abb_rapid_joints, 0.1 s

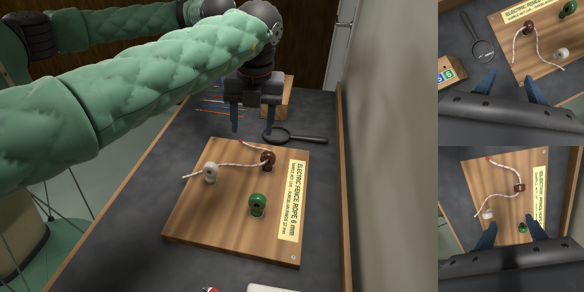R joints 104 26 -93 91 104 -89 150, 815 7 998, 0 7 -100, 100 9 0, 60. L joints 85 53 -71 117 84 -84 26, 743 190 972, 30 -23 -93, -61 -80 0, 60. Torso joints 514. Camera 905 -557 1371, -22 77 -60, 96 27 -2
T_ROB_R: MoveAbsJ [103.8,25.9,-93.1,90.7,103.8,-88.9,149.5], vmax, fine, tool0;
T_ROB_R: g_MoveTo 60.4;
T_ROB_L: MoveAbsJ [85.2,52.9,-71.4,116.8,84.0,-84.3,25.7], vmax, fine, tool0;
T_ROB_L: g_MoveTo 60.1;
Set_torso [513.8];

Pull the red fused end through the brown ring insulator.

Stop;
